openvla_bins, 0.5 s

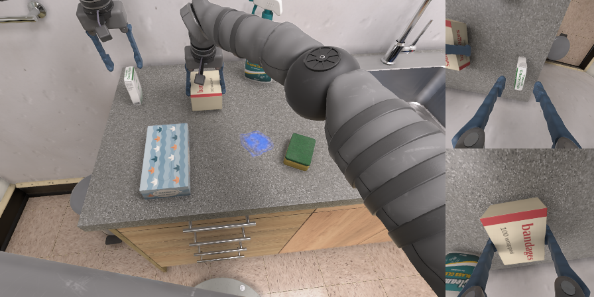R -56 -195 736, -3 38 92, -99 8 -7, 98. L -287 -250 654, -3 46 89, -99 13 -10, 67. Camera 509, 0 -60 -80

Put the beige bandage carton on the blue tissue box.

128 118 116 128 128 128 202 128 128 128 128 128 128 137
